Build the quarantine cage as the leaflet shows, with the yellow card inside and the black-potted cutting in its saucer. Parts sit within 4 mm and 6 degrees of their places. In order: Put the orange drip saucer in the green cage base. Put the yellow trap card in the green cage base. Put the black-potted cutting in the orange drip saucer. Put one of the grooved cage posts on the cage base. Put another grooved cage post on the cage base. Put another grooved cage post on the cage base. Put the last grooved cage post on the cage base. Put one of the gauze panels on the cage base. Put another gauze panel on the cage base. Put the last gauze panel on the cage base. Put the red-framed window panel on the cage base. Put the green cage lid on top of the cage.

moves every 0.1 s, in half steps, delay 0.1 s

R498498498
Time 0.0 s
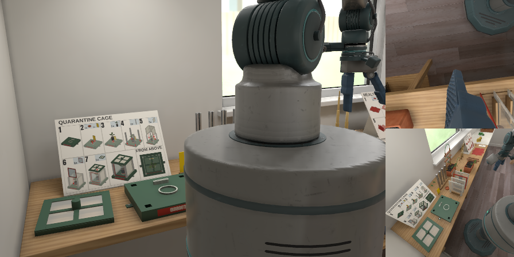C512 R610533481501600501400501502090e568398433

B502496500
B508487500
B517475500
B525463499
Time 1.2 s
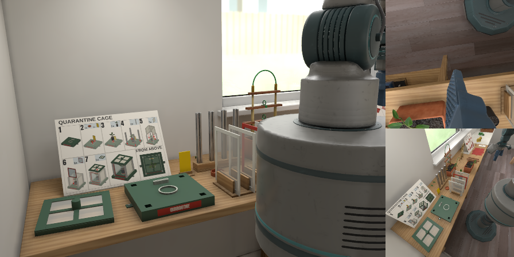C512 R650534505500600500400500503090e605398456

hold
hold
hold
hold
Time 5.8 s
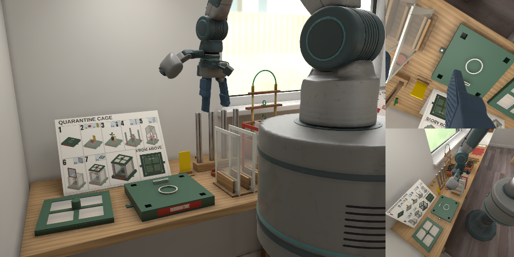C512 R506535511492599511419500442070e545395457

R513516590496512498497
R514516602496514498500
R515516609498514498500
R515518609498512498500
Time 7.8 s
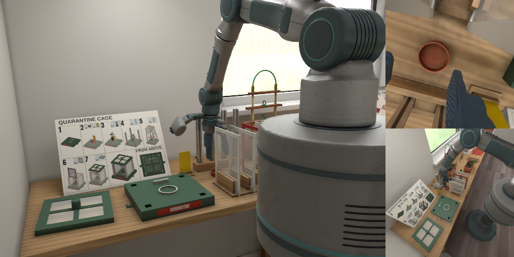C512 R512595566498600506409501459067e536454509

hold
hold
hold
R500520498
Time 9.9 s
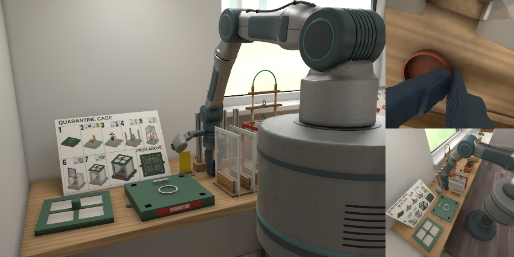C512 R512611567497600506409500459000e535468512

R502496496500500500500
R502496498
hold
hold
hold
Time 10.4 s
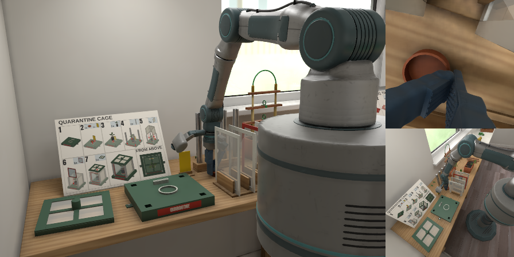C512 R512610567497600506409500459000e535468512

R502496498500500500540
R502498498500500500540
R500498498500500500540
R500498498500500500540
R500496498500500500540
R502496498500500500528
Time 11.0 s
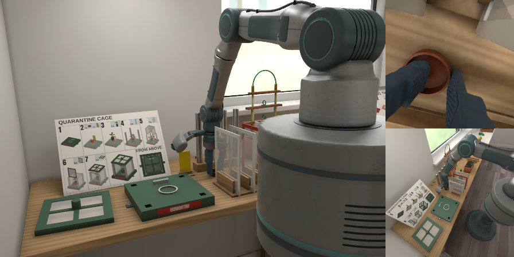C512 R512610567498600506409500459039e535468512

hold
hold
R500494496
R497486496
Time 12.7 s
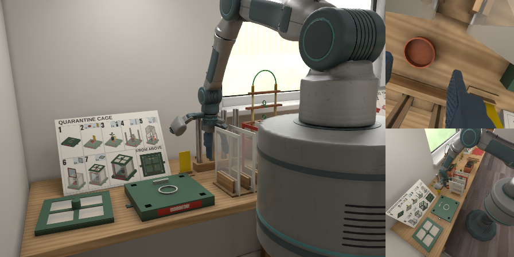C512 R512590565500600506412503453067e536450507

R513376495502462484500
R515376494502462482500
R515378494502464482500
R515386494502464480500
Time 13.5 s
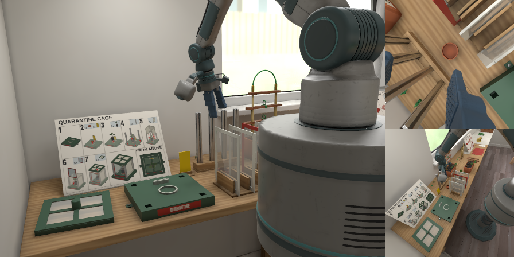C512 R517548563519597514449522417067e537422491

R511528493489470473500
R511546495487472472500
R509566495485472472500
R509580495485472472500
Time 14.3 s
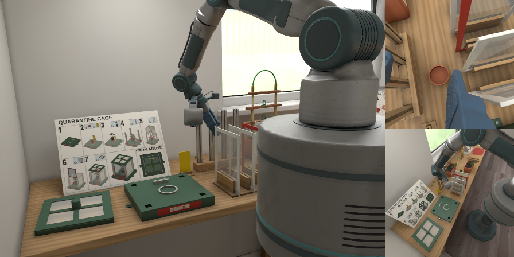C512 R520570563550586511495515401067e523446499

R508594497487472474500
R508590497489474475500
R506576497490478479500
R504556497494484483500
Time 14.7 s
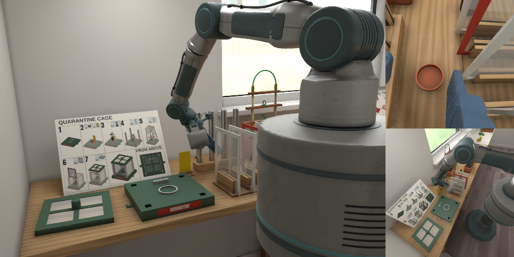C512 R522589562564576514516505401067e516468502

R504528498
R502508498500496498500
hold
hold
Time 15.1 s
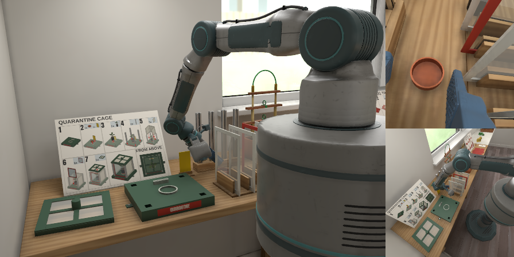C512 R522597562568571517523500403067e514478502

R502498498
R510508499
R524522503
R534536506
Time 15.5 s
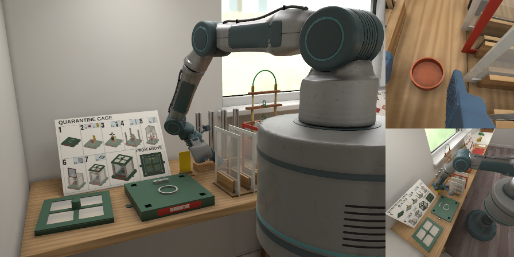C512 R523598562568571517524500403067e514478502

R535542508
R529538510
R517528508
R509514507
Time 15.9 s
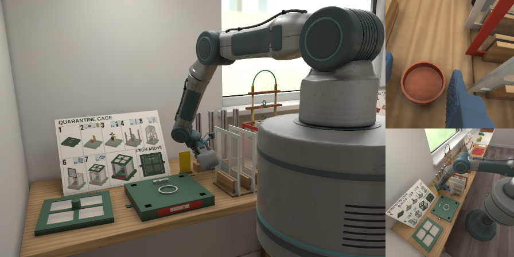C512 R529607565568571517524500403067e517485504

hold
hold
hold
hold
R500496498502500500460
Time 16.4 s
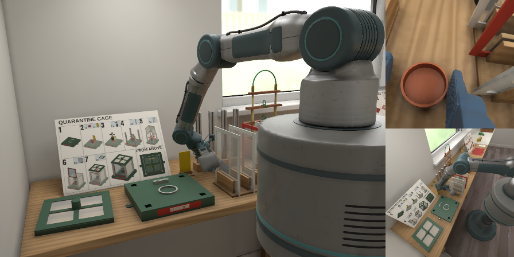C512 R530608565568571517524500403067e518487505

R502496498502500500460
R502498498500500500460
R502498496500500500490
R502498496500500500490
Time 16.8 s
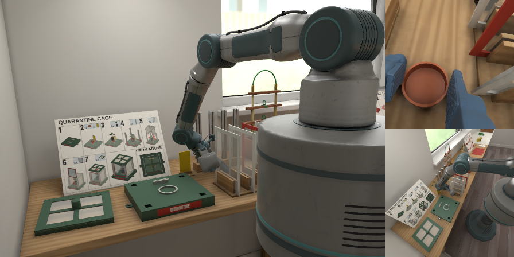C512 R529608566568571517524501403053e517487505

R502498498500500500490
R502498498
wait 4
R495468493500498500500
R481438490
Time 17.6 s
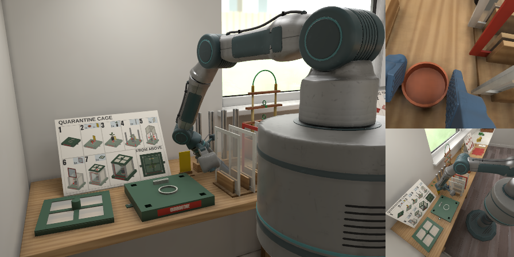C512 R529608565568571517524501403053e517487505

R452420478500494500500
R428428465500492500500
R410434457500490498500
R407440451500490500500
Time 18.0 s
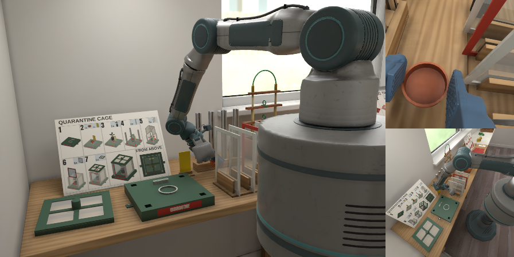C512 R521596561567571520528501404053e512475501

R413452439500486500500
R420466426502482500500
R430484411500480500500
R437496404500478500500
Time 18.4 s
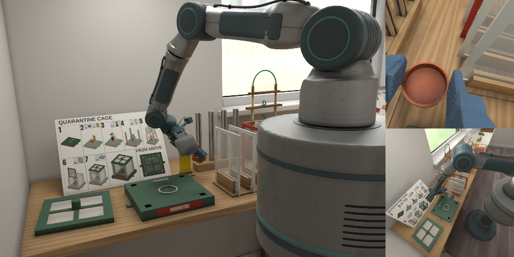C512 R503586549565571528537502407053e502465490

R441504400498476500500
R444506399498474500500
R444506399500474502500
R444506399500474502500
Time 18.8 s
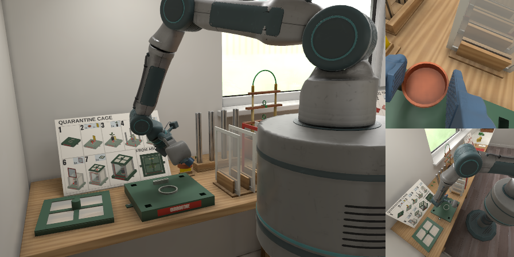C512 R490587530560570538553502415053e492460476

R447514403498474500500
R454524416498476500500
R474536447
R490542479
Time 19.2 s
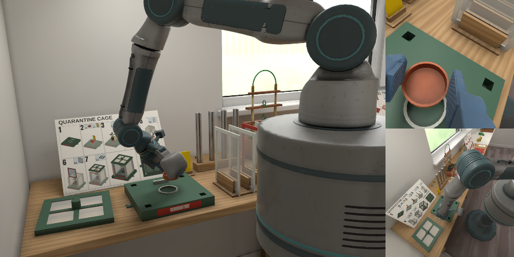C512 R479590510552571549567502426053e484459461

R500532498
hold
R500498498500498502500
hold
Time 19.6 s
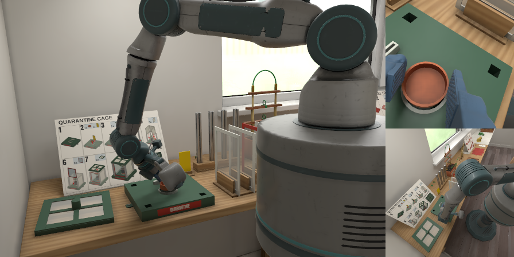C512 R478597508551571549569501427053e482465460

R502496498
R502498498
R502502498502500498500
R502506498
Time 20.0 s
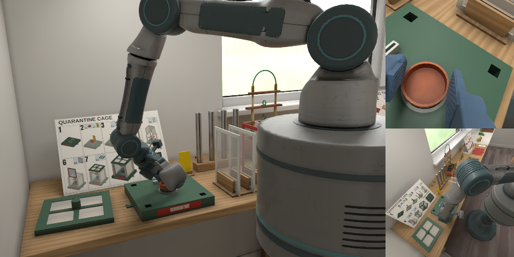C512 R478597508550571549569502428053e482464460

R500506498502500498500
R500506498
R502506496
R502506498
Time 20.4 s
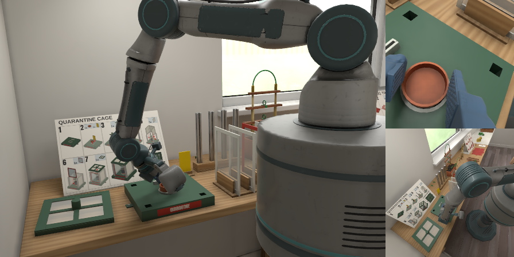C512 R478598507551570550569502428053e481467459

R502504498
R502504498
hold
R502496498
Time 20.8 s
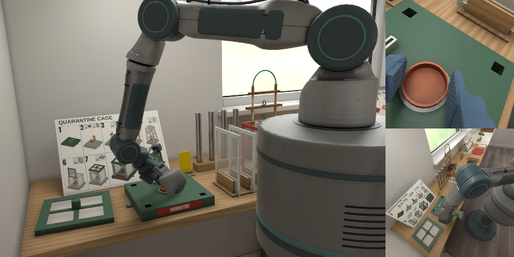C512 R478600507551570550569502428053e481468459

hold
hold
R502498498
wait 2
R500498498500500500515
hold
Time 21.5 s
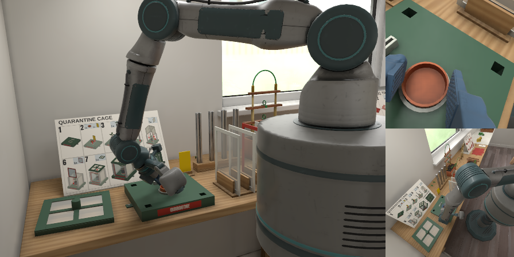C512 R478600507551570550569502428053e481468459

hold
R502496498
hold
hold
hold
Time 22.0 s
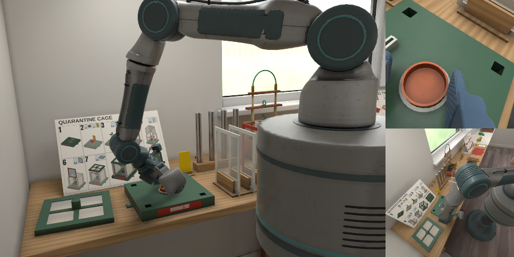C512 R478600507551570550569501428068e481468459

R504496497
R507492493
R507476493
R504458497500500502493
R501446506499508508500
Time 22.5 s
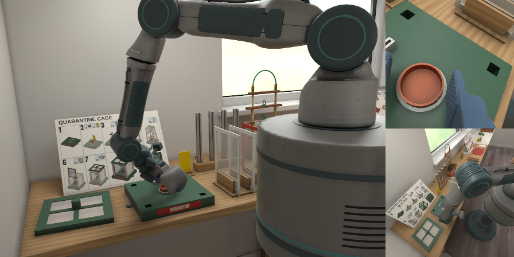C512 R478597507551570550569502428068e481466459

R503450512496516516500
R502468518493524521500
R504486521493528525500
R501496522493530527500
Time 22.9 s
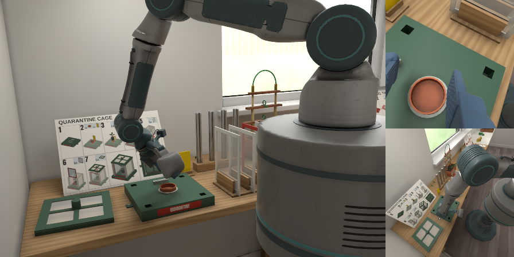C512 R479589510548577542560506420061e485455462

R501496522495530528500
R501496522495528528500
R501496524496528530500
R501496524496530530500
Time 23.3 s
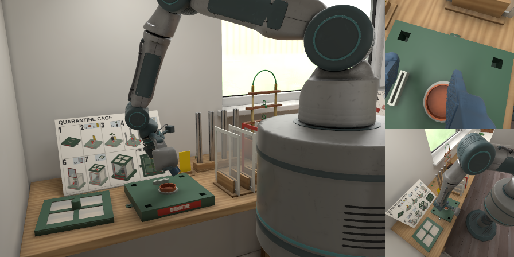C512 R478589515539587529540512409061e492450470

R503498525497530528500
R501498524497530528500
R501498526499530528500
R501496526499530528500
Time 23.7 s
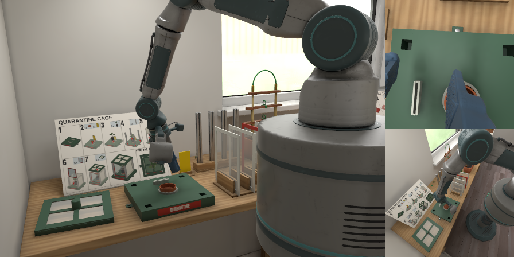C512 R478589520527594520517516403061e498446477

R501496528501530528500
R503496529501530528500
R503498529501530526500
R502498531503530527500
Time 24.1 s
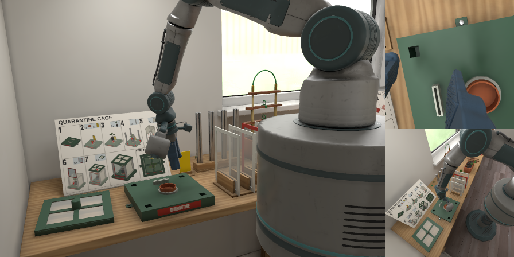C512 R478589526512598515493516402061e505444483

R502498531503530527500
R502498531505530527500
R502496532505532525500
R502496532505532525500
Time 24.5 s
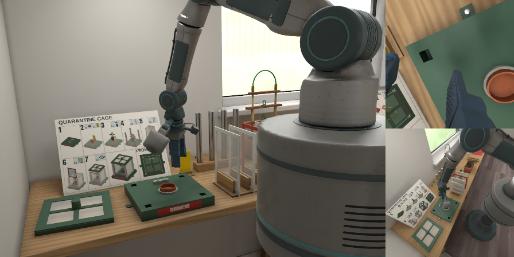C512 R478589533497599516469515406061e511442487

R504496537507532525500
R504496537509532525500
R504496535509530523500
R505496529508524517500
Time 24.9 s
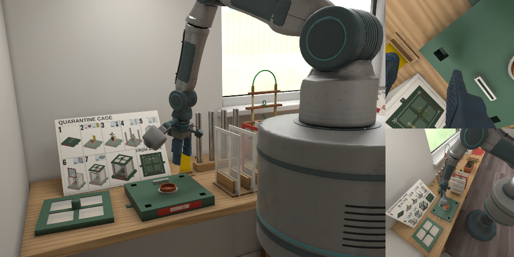C512 R478589541485596523446511417061e515442491

R504498521505516513500
R500496514505514511500
R500496514505514511500
R504496519507516511500
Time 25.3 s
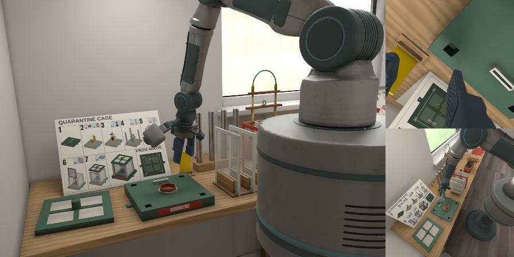C512 R478589546479594528435508424061e517443493

R505498527510522513500
R506496535514530516500
R507496541516532518500
R507496543516532518500
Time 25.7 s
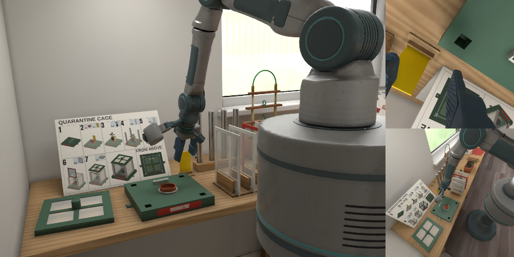C512 R479588552476589538422506437061e518444495

R507496541516530518500
R505494539516528516500
R507498529515522512500
R506502519513518510500
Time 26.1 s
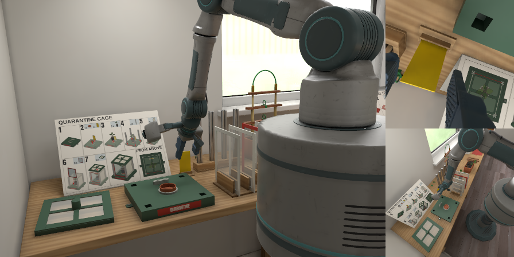C512 R480588561475582552411501455061e518447497

hold
hold
hold
hold
R497514510
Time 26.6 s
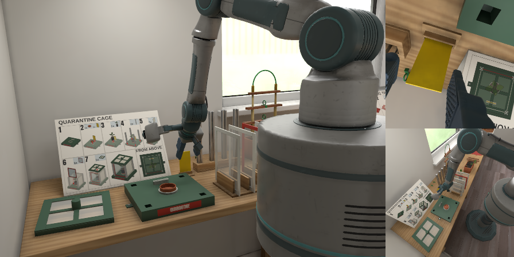C512 R480589562475579556408500460061e517450497

R491532523
R490546531
R490542531
R497530524
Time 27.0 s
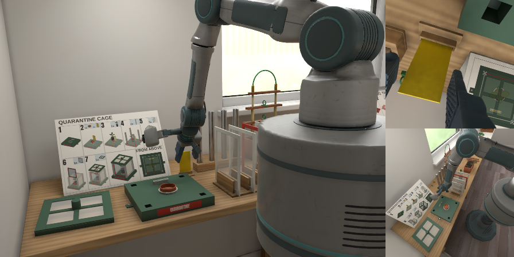C512 R479595566475579556408500460061e517456499

R502516516
R505506507
hold
hold
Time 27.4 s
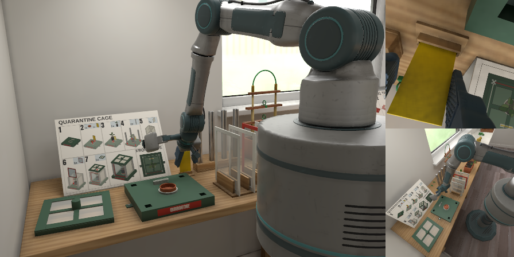C512 R478600570475579556408500460061e517462501

hold
R500496498502500500460
R500496498502500500460
R502498498500500500460
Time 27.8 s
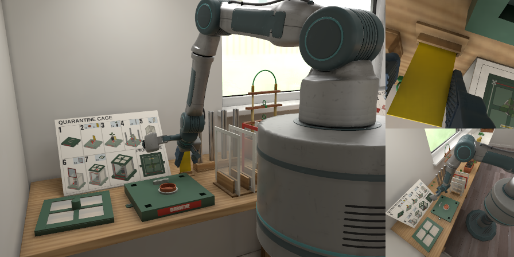C512 R478600570475578557408500460053e517462501

R502498498500500500490
R502498498500500500490
R502498498500500500490
hold
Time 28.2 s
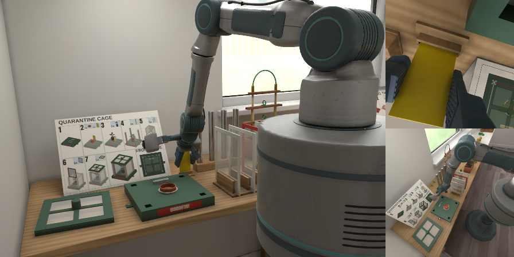C512 R478600570475579557408500460049e517462501

hold
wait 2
R502468498
R500440498
R493412487
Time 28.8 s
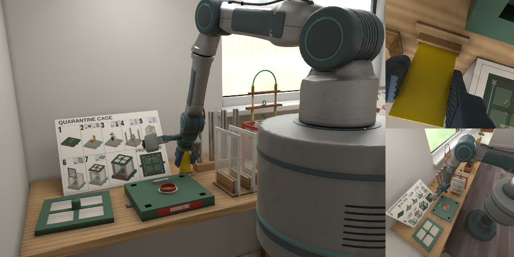C512 R478599571475579557408500460049e517461501

R483414470
R467436442502500500500
R455466420
R451488407504502500500
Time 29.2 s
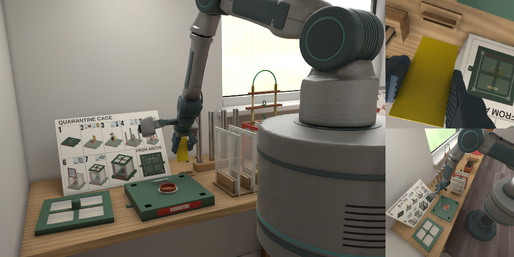C512 R475583565475578557408500460049e516447495

R451494405
R451498403504500502500
R451498405
R452502410
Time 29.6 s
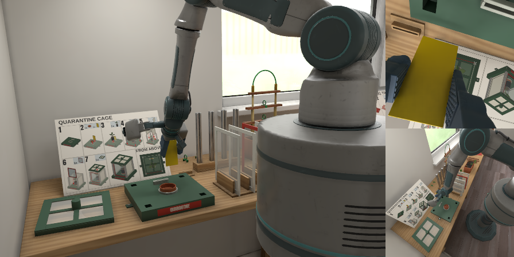C512 R465582546475577559408500461049e506444484

R457506420502498500500
R474520447
R491532477
R500526496
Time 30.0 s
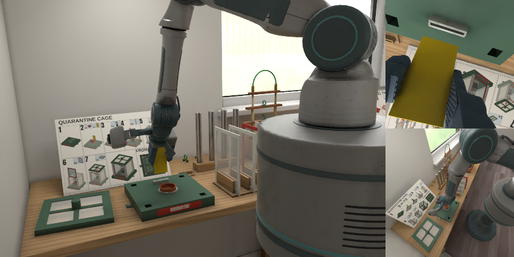C512 R456584530474576560408501460049e497445474

hold
hold
hold
hold
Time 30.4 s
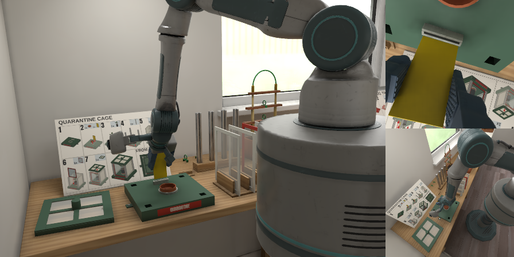C512 R456588530474576560408500460049e496448475

hold
R502500498502500502500
R504504497503500504500
R504506497
R502506498
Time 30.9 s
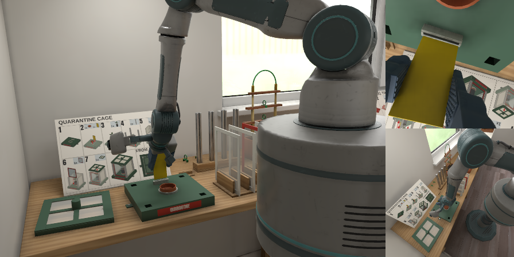C512 R456588530473575560408499460049e496449475

R500506498
R502508498
R502508498
R502508498
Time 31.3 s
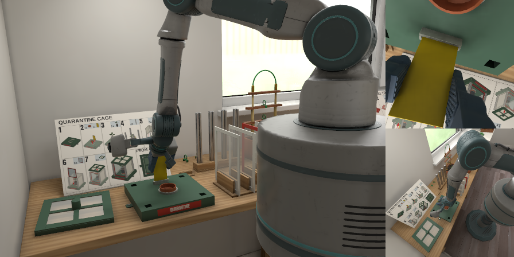C512 R456590530473575561408499460049e495451475

R502508498
R502506498
R502504498
hold
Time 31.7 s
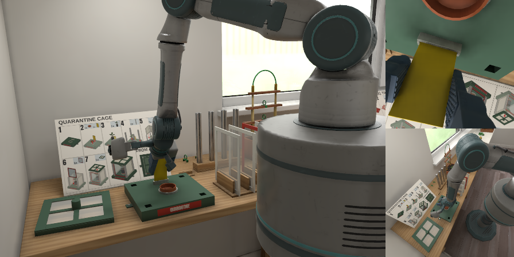C512 R456592530473575561408499460049e495453476

hold
R500498498500500500512
hold
hold
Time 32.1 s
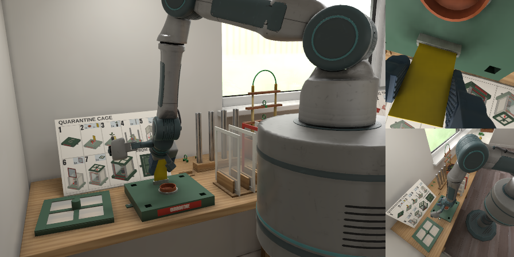C512 R456593530473575561408499460057e495453476

R502496498
hold
hold
hold
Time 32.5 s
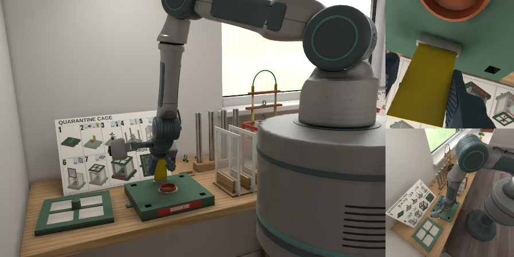C512 R456593530473575561408499460061e495453476

R498496496
R497492492
R502478480
R512462469
R522438452
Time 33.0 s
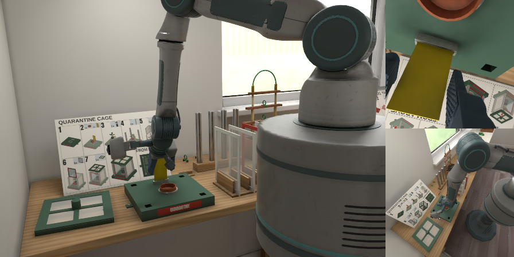C512 R456590527473575561408499460061e494451475

R529422441500500500517
R534406448502496500500
R540398469504492502500
R542392499508488503500
